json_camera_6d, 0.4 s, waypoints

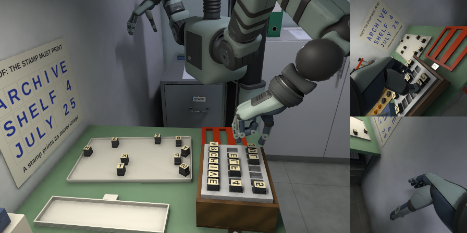R -127 -342 1029, 4 88 47, -93 21 -30, 81, tips 13 -10 103, 18 89 104, 3 90 105, -11 90 102. L 159 48 548, 5 88 47, 97 7 -23, 21, tips 12 -16 104, 13 -62 106, 6 -36 58, -9 -34 52. Base. Camera 425, -5 -88 -47
{"right": {"position": [-0.127, -0.342, 1.029], "rotation": [0.364, 0.424, -0.830, -0.930, 0.208, -0.302], "gripper": 0.081, "thumb": [0.013, -0.010, 0.103], "index": [0.018, 0.089, 0.104], "middle": [0.003, 0.090, 0.105], "ring": [-0.011, 0.090, 0.102]}, "left": {"position": [0.159, 0.048, 0.548], "rotation": [0.235, -0.466, 0.853, 0.971, 0.065, -0.232], "gripper": 0.021, "thumb": [0.012, -0.016, 0.104], "index": [0.013, -0.062, 0.106], "middle": [0.006, -0.036, 0.058], "ring": [-0.009, -0.034, 0.052]}, "base": [0.000, 0.000, 0.000]}

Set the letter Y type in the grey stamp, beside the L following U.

{"right": {"position": [-0.127, -0.342, 1.029], "rotation": [0.364, 0.424, -0.830, -0.930, 0.208, -0.302], "gripper": 0.081, "thumb": [0.013, -0.010, 0.103], "index": [0.018, 0.089, 0.104], "middle": [0.003, 0.090, 0.105], "ring": [-0.011, 0.090, 0.102]}, "left": {"position": [0.124, 0.035, 0.571], "rotation": [0.674, -0.372, 0.638, 0.737, 0.278, -0.616], "gripper": 0.020, "thumb": [0.012, -0.016, 0.105], "index": [0.012, -0.062, 0.106], "middle": [0.006, -0.036, 0.061], "ring": [-0.009, -0.034, 0.055]}, "base": [0.000, 0.000, 0.000]}
